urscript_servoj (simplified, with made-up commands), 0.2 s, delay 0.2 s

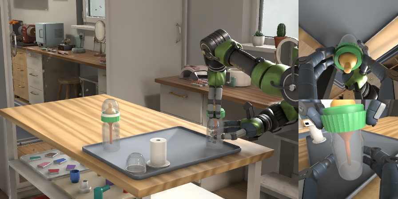R joints -24 9 50 93 -72 -25, 482 172 49, 55 82 -17, 83 -55 0, 51, tips 0 -33 145, 12 35 146, -12 35 146. L joints -3 -2 110 27 -80 135, 486 175 124, -1 1 -100, 64 -77 -2, 52, tips 0 35 145, 12 -34 146, -12 -34 146. Torso joints 775. Base. Camera -556 1227 497, 78 -58 -22, -60 -80 0
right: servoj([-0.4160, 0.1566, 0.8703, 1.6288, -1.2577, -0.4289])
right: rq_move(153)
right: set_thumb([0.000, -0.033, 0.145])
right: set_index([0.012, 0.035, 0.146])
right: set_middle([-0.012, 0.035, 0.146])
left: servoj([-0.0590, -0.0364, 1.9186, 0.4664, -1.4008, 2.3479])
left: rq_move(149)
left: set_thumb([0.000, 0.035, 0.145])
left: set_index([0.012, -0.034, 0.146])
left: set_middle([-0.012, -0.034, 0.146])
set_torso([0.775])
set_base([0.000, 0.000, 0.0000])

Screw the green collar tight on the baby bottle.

right: servoj([-0.4146, 0.1577, 0.8672, 1.6313, -1.2601, -0.4306])
right: rq_move(182)
right: set_thumb([0.000, -0.002, 0.134])
right: set_index([0.012, 0.007, 0.139])
right: set_middle([-0.012, 0.007, 0.138])
left: servoj([-0.0102, 0.1172, 1.7415, 0.7082, -1.9192, 1.6193])
left: rq_move(179)
left: set_thumb([0.000, 0.031, 0.144])
left: set_index([0.012, -0.032, 0.146])
left: set_middle([-0.012, -0.032, 0.145])
set_base([0.000, 0.000, -0.0003])
